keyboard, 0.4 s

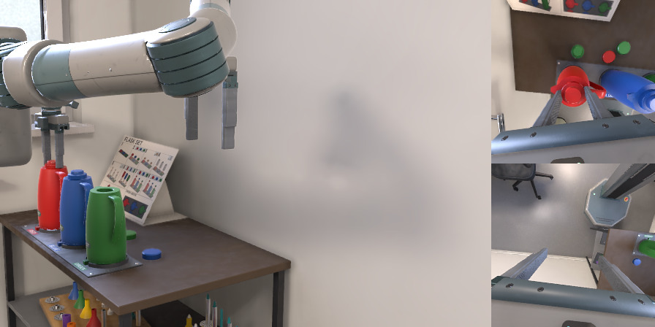R -71 180 1212, 0 100 0, -58 0 82, 128. L -642 391 1993, 0 100 0, 79 0 -61, 56. Base. Camera 626, 0 19 98, 100 -2 0

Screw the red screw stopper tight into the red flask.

L> d1 z17
